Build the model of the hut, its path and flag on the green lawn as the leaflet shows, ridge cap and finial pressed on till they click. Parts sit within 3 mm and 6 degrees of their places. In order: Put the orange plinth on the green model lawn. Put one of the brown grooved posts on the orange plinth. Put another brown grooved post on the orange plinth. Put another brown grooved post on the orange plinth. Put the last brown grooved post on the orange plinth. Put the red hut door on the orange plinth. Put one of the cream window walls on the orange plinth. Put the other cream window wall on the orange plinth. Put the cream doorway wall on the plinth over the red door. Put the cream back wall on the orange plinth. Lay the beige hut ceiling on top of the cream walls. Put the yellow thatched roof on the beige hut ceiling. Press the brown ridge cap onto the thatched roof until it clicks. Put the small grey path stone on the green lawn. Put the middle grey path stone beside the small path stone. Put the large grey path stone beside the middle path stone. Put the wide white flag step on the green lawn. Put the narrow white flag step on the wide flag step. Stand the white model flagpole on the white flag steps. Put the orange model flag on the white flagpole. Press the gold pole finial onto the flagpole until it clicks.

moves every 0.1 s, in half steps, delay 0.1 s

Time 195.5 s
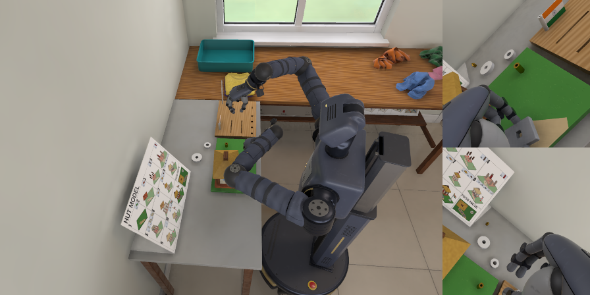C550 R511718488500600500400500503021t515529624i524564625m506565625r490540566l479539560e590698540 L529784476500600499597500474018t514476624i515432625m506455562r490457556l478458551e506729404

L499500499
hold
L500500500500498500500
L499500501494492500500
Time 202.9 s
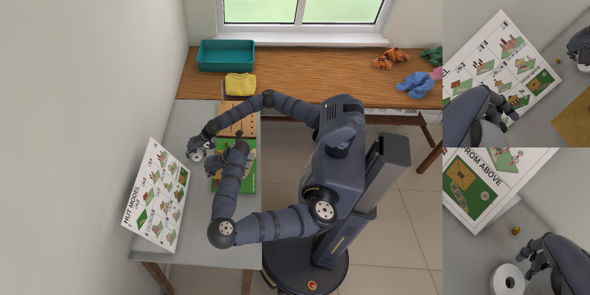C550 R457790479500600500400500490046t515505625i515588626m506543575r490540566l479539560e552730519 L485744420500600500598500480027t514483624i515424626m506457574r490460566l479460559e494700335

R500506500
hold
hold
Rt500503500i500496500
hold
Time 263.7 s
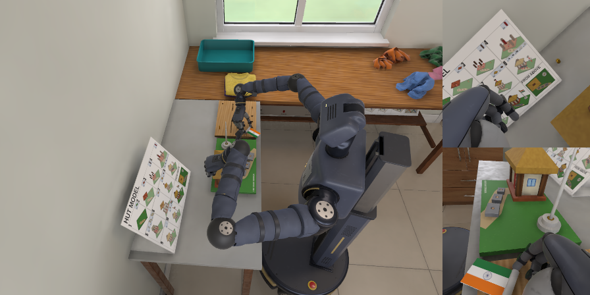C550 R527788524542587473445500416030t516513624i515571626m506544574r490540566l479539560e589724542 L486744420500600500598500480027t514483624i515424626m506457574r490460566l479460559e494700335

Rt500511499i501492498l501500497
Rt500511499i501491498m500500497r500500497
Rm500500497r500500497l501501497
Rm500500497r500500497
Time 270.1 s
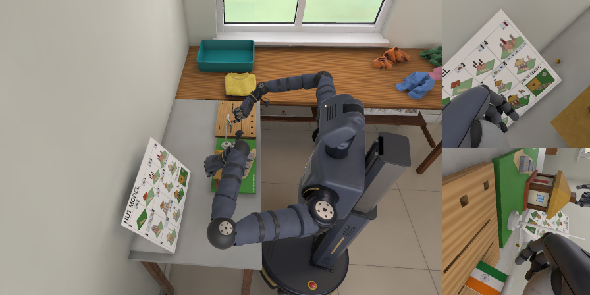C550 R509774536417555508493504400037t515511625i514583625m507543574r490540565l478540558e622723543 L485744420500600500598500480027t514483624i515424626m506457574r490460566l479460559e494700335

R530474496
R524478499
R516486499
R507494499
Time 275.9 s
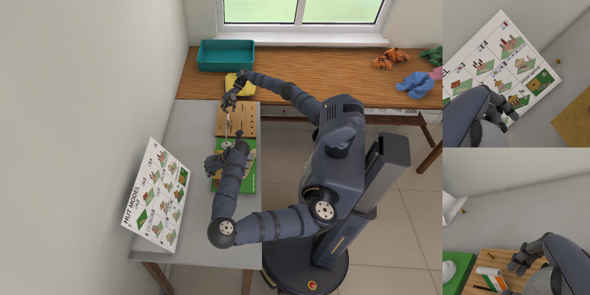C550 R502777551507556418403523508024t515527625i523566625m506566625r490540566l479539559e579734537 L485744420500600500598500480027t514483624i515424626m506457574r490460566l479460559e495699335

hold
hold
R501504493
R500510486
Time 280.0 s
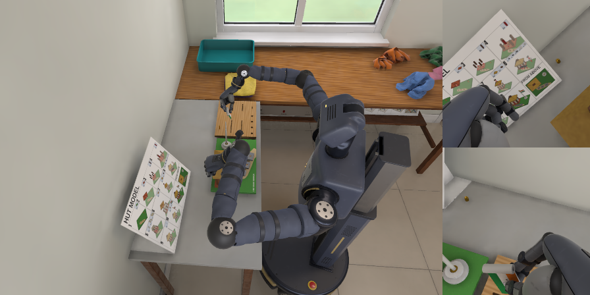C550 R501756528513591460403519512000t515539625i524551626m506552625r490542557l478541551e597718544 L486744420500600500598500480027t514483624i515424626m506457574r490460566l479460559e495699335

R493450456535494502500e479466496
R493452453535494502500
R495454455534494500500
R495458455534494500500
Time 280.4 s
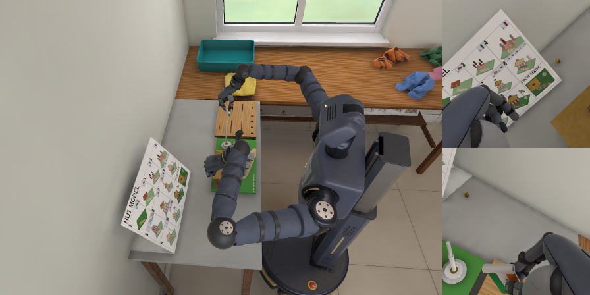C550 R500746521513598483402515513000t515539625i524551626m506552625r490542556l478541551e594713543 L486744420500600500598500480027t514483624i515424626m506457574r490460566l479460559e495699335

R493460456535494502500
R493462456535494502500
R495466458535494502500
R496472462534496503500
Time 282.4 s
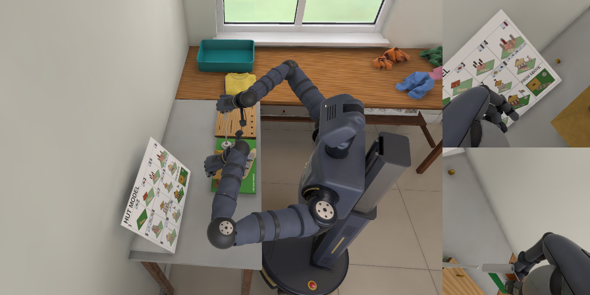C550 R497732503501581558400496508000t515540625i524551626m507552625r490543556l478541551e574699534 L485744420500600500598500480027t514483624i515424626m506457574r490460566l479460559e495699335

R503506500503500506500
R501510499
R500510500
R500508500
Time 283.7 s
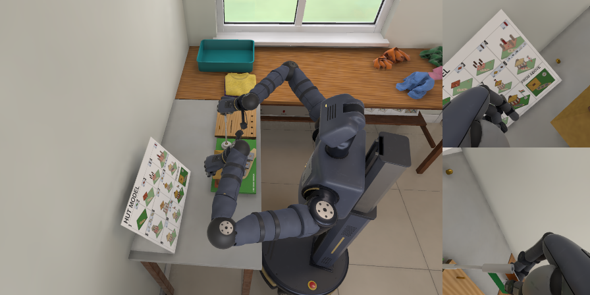C550 R497735503499581558401493508000t515540625i524551626m507552625r490543556l478541551e574701535 L485744420500600500598500480027t514483624i515424626m506457574r490460566l479460559e495699335

R500508500
R500508500
R500508500
hold
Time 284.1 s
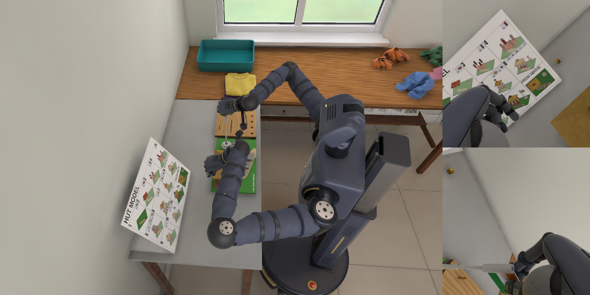C550 R497737503499581558401493508000t515540625i524551626m507552625r490543556l478541551e574702535 L485744420500600500598500480027t514483624i515424626m506457574r490460566l479460559e495699335

hold
hold
R501510499
R501520499
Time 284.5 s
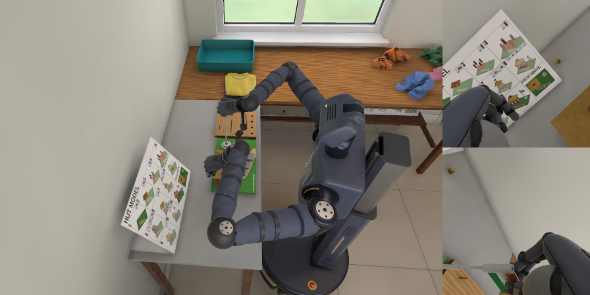C550 R497737503499581558401493508000t515540625i524551626m507552625r490543556l478541551e574702535 L486744420500600500598500480027t514483624i515424626m506457574r490460566l479460559e495699335

R500528500
R500532500
R501534499e500512503
R501534499e500510503
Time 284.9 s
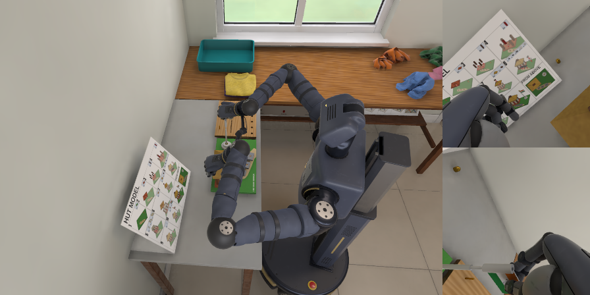C550 R497744503499581558401493508000t515540625i524551626m507552625r490543556l478541551e574704535 L485744420500600500598500480027t514483624i515424626m506457574r490460566l479460559e495699335

R501528499e500510503
R500520500e501504501
R500510500e501504501
Rt503512496i499495498e501500501
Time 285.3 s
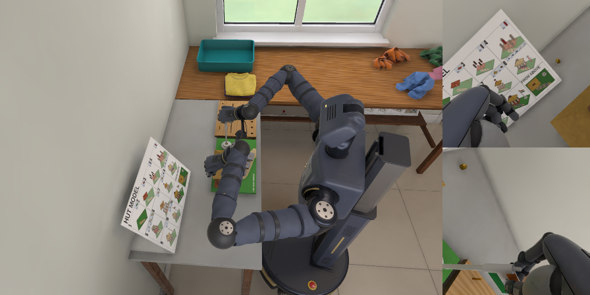C550 R497749503499581559401493508000t515540625i524551626m507552625r490543556l478541551e574706535 L486744420500600500598500480027t514483624i515424626m506457574r490460566l479460559e495699335

hold
hold
Rt502509497i499496499m499496498
Rt501503499i499499499m500498499
Rt500499500i500501500m500501500
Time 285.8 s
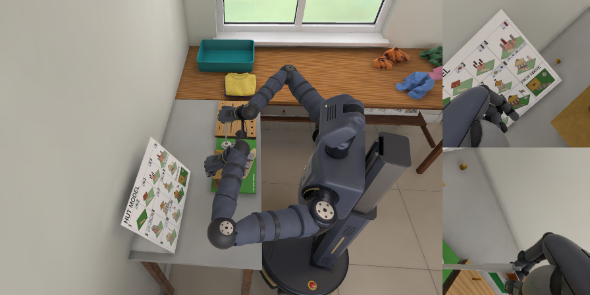C550 R497749503499581558401493508000t516540625i525552626m507553625r490543556l478541551e574706535 L486744420500600500598500480027t514483624i515424626m506457574r490460566l479460559e495699335

Rt500498500i500502500m500502500
Rt500497500i500503500m500504500
Rt500496500i500504500m500504500
Rt500493500i500509500m500508500r500498503l500500503
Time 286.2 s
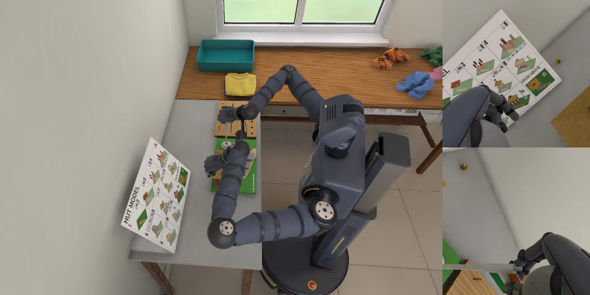C550 R497750503499581558401493508002t515537625i524554626m507555625r490543556l478541551e574706535 L485744420500600500598500480027t514483624i515424626m506457574r490460566l479460559e495699335

Rm500506500r500497504l500499503
Rt500497499r500498505l501498506
Rr500500502l500499504
Ri499500499r500501504l500500503
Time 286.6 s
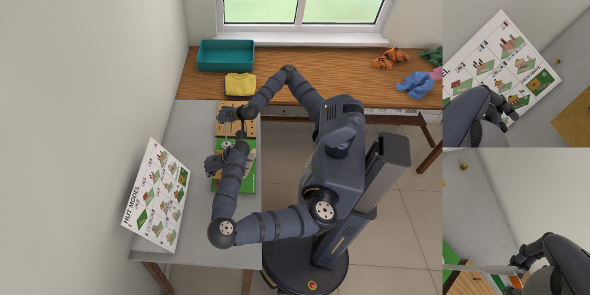C550 R497750503499581558401493508016t515531625i524562626m507562625r490540560l478540554e574706535 L486744420500600500598500480027t514483624i515424626m506457574r490460566l479460559e495699335

Rl500500502
R500498500
R500484500r500500502l500500501
R500466500l500500501
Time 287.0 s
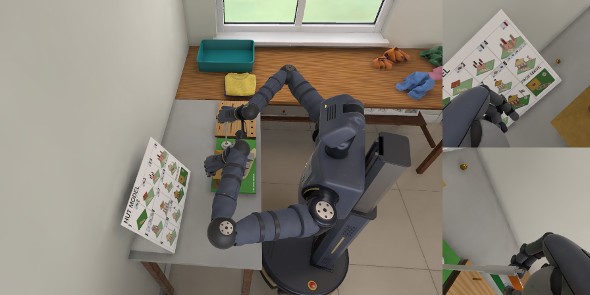C550 R497749503499581558401493508016t515531624i523562625m507562625r490541564l478540558e574706535 L486744420500600500598500480027t514483624i515424626m506457574r490460566l479460559e495699335

R497460500499500501500
R487462498497500500500t500495500i500505500m500505500r500499501
R462472495490502501500i500506500l501499501
R435484488483504500500
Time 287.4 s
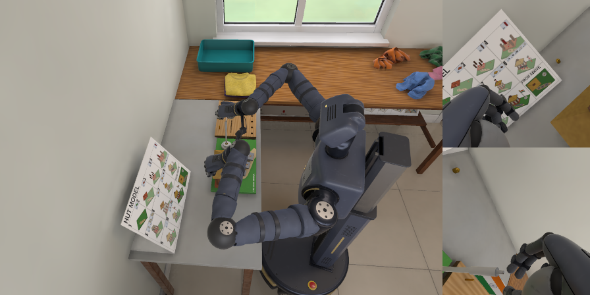C550 R496742503499582557401493508018t515530624i523563625m507563625r490541565l478540559e574703535 L486744420500600500598500480027t514483624i515424626m506457574r490460566l479460559e495699335

R420508481477506500500t500498500
R414526472476506501500
R417540466476506501500e441520463
R420546464477506503500e445520461
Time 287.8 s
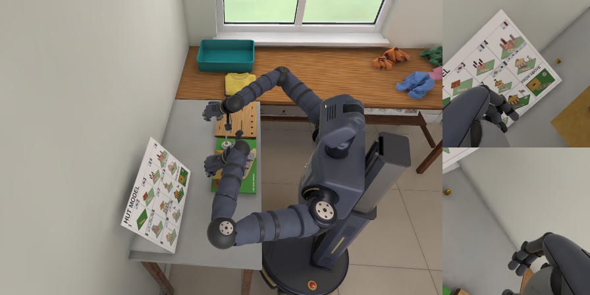C550 R480743498501590544401495513026t515526624i523568625m507567625r490540566l479539560e563705529 L485744420500600500598500480027t514483624i515424626m506457574r490460566l479460559e495699335

R423550461479504504500
R426552458480504503500
R428556458480504503500
R430558460480504503500
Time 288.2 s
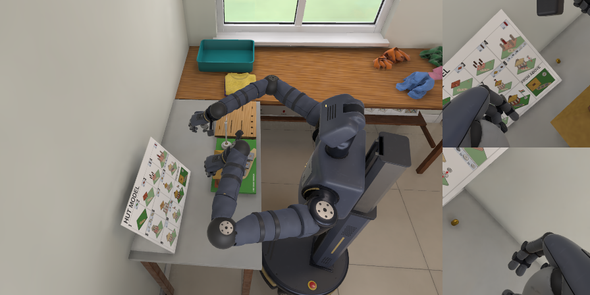C550 R463753489503596528402497518027t515526624i523568625m507567625r490540566l479539560e551710519 L486744420500600500598500480027t514483624i515424626m506457574r490460566l479460559e495699335

R433560460482504504500
R434562458482504504500
R437568461483504503500
R438570462484504504500
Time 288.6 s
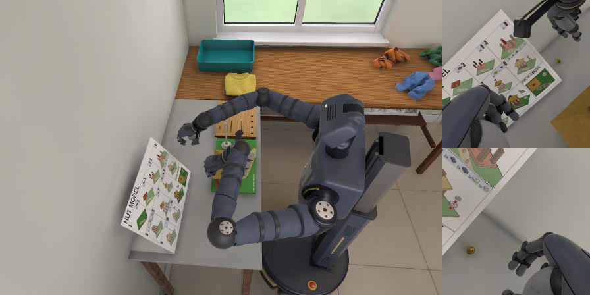C550 R447767480502599514402499522027t515526624i523568625m507567625r490540566l479539560e541719507 L486744420500600500598500480027t514483624i515424626m506457574r490460566l479460559e495699335

R445570464486504505500e470536437
R454566470487504504500
R469552483491502503500
R485536490
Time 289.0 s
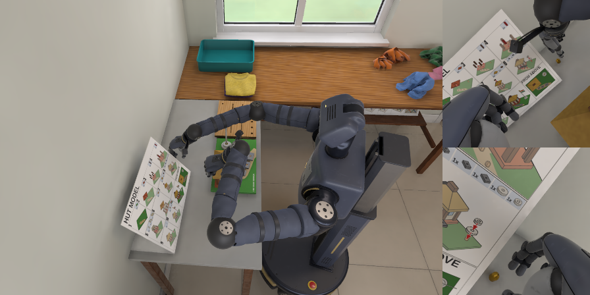C550 R435782472501600502403500525027t515526624i523568625m507567625r490540566l479539560e534728493 L485744420500600500598500480027t514483624i515424626m506457574r490460566l479460559e495699335

R494518497
hold
R500500500499500501500
hold
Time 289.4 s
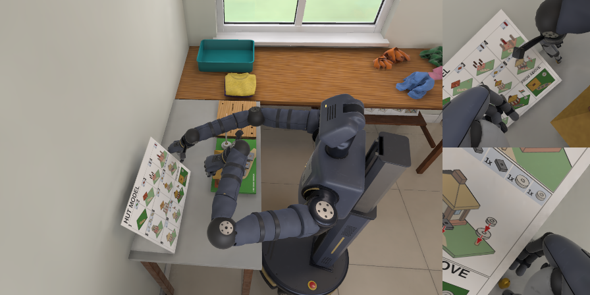C550 R433787470500600501403500525027t515526624i523568625m507567625r490540566l479539560e533730489 L486744420500600500598500480027t514483624i515424626m506457574r490460566l479460559e495699335

R500502500
R500508500
R500516500
R500520500
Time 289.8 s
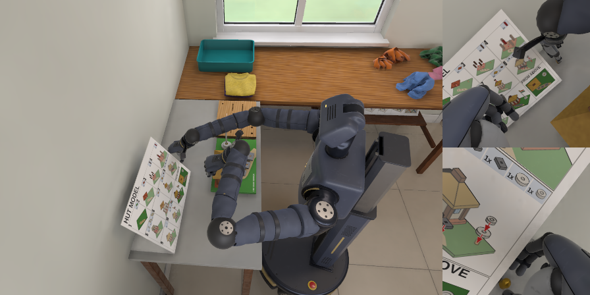C550 R433787470500600500403500525027t515526624i523568625m507567625r490540566l479539560e533731489 L486744420500600500598500480027t514483624i515424626m506457574r490460566l479460559e495699335

R500520500
R500516500
R500512500
hold
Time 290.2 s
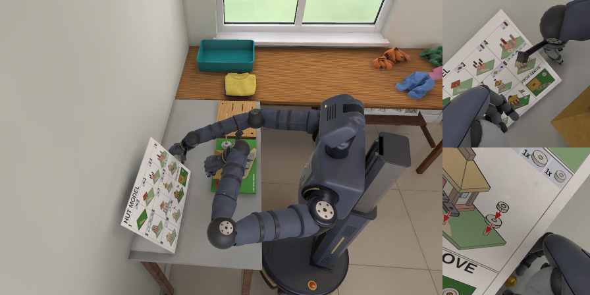C550 R433792470500600500403500525027t515526624i523568625m507567625r490540566l479539560e533733488 L485744420500600500598500480027t514483624i515424626m506457574r490460566l479460559e495699335

hold
Rt500503500i500497500m499496500
Rt500504500m499495500
Ri500496500
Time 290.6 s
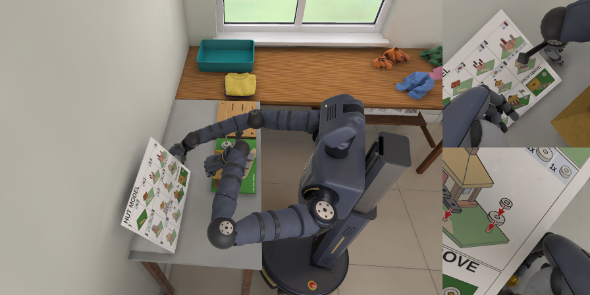C550 R433792470500600500403500525024t515527624i523567625m506565625r490540566l479539560e533733488 L486744420500600500598500480027t514483624i515424626m506457574r490460566l479460559e495699335

Rt500504500i500496500m500495500
Ri500496500m500495500
Rt500504500i500496500m500495500
Rt500504500i500496500m500495500
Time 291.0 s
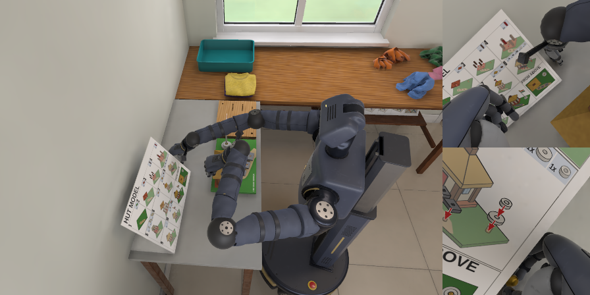C550 R433792470500600500403500525015t515531624i523562625m506559625r490540566l479539560e533733488 L486744420500600500598500480027t514483624i515424626m506457574r490460566l479460559e495699335

Rt500504500i500496500m500495500
Rt499500500i500496500m501500500
Ri500496501
Ri500496500
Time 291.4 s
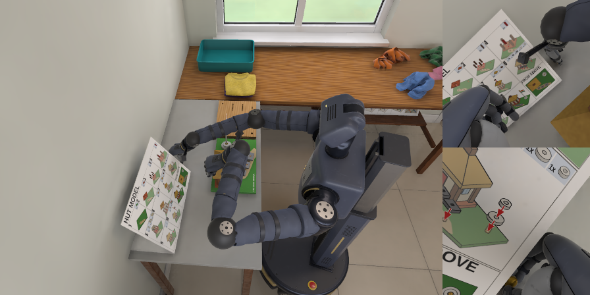C550 R433792470500600500403500525010t515532625i523557625m506557626r490540566l479539560e533733488 L486744420500600500598500480027t514483624i515424626m506457574r490460566l479460559e495699335

Ri500496500
Rt501507499i500498499m499496499l500500499
Rt502513497i499496498m499494498r500500497l500500498
Rt502517495i499495497m499493497l501500497
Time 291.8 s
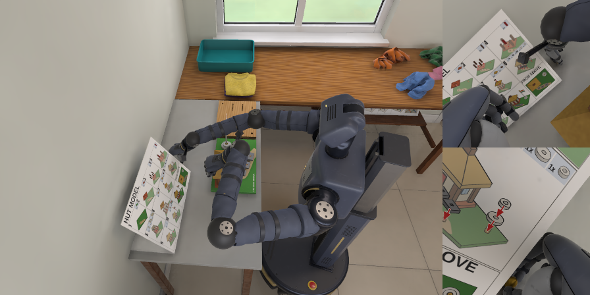C550 R433792470500600500403500525008t515533625i524555626m506556625r490540565l479539559e533733488 L486744420500600500598500480027t514483624i515424626m506457574r490460566l479460559e495699335

Rt502515495i498494497r500500497
Rt502515495i498492497m500492496r500500497l501501497
Rm500492497
Rr500500497l500500498
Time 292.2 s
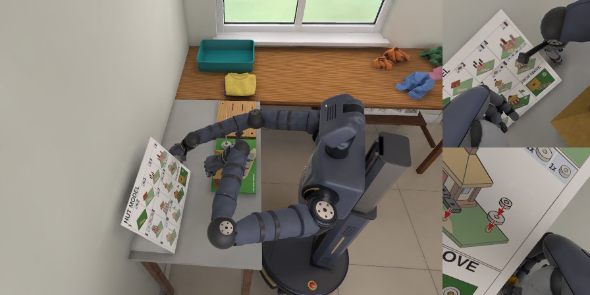C550 R433792470500600500403500525006t515535624i524556625m506556625r491540562l480539556e533733488 L486744420500600500598500480027t514483624i515424626m506457574r490460566l479460559e495699335

R501498499r499500497l500500498
R504486499
R510468499r500501497l500501498
R524446502
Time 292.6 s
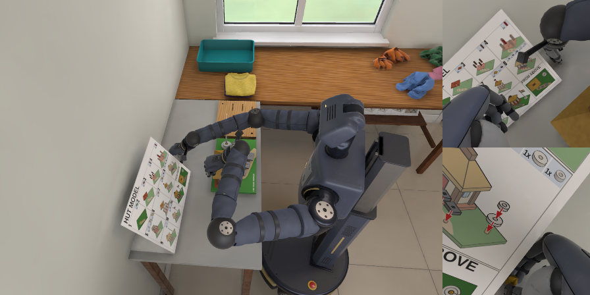C550 R433790470500600500403500525006t515534624i524556625m507555626r490540559l479540553e533733489 L485744420500600500598500480027t514483624i515424626m506457574r490460566l479460559e495699335

R541430505e522464562
R554420512t501514496r499501499l500501499e527452571
R563420516500498500500
R566422522499496499500
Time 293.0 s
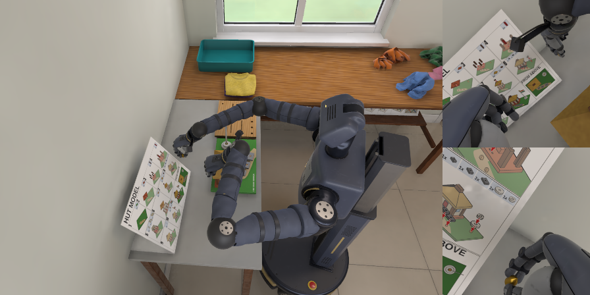C550 R445773472499600500403499525006t515534624i524555625m507555626r490541557l478541552e540723506 L485744420500600500598500480027t514483624i515424626m506457574r490460566l479460559e495699335

R569424528499494499500r500502499l500501499
R572428531499492499500
R575432533499492499500
R577438536500490497500
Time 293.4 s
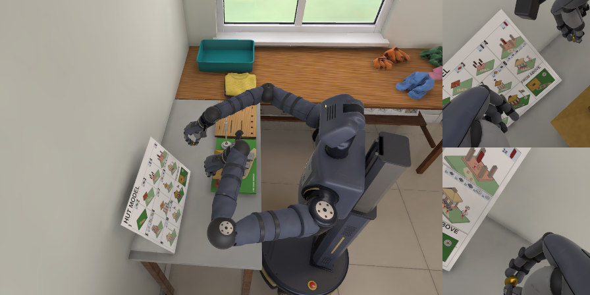C550 R460757479499600500402499520006t515534624i524555625m507555626r490543556l478542551e552717520 L485744420500600500598500480027t514483624i515424626m506457574r490460566l479460559e495699335

R579440538500490497500
R579442538499488499500e567476552
R580444539499488499500e573474549
R584450541499486499500
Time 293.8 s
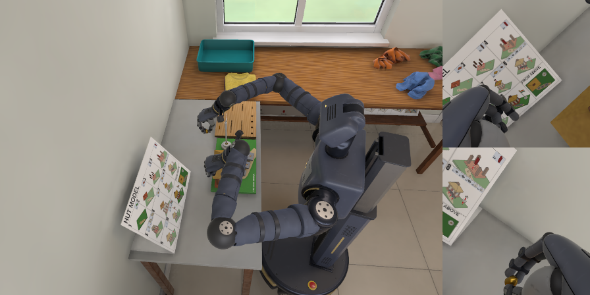C550 R478744487499600500401499512006t515534624i524555625m507555626r490543556l478542551e567712532 L485744420500600500598500480027t514483624i515424626m506457574r490460566l479460559e495699335

R586456539499482499500
R580468536499478499500
R569482533499476499500
R542502520499480499500
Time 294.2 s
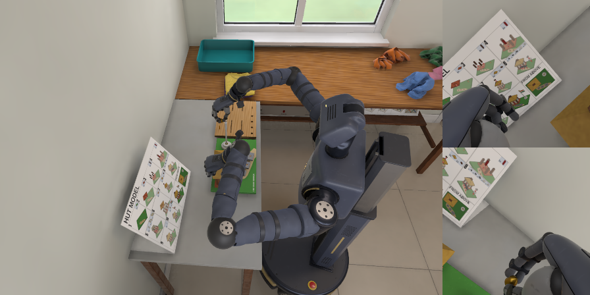C550 R494738494499600499400499499006t515534624i524555625m507555626r490543556l478542551e580711539 L486744420500600500598500480027t514483624i515424626m506457574r490460566l479460559e495699335

R514514509499488499500
R501512501
hold
hold
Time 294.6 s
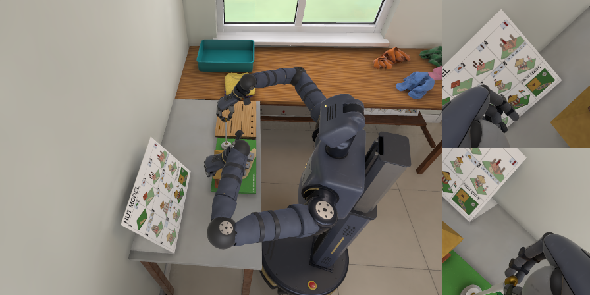C550 R497740496500600498400499491006t515534624i524555625m507555626r490543556l478542551e587713541 L485744420500600500598500480027t514483624i515424626m506457574r490460566l479460559e495699335

hold
R499502504
R496504507497500500500
R497504506
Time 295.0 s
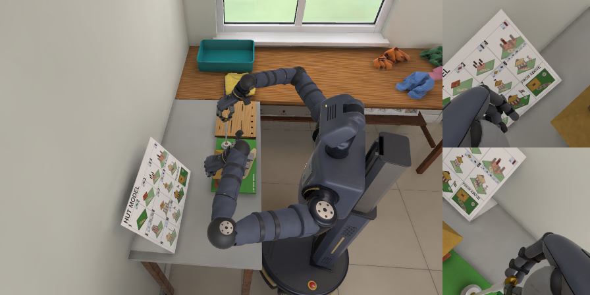C550 R497740497500600497400500491006t515534624i524555625m507555626r490543556l478542551e587714541 L485744420500600500598500480027t514483624i515424626m506457574r490460566l479460559e495699335

R500504503
R500508500
R501510499
R501512499
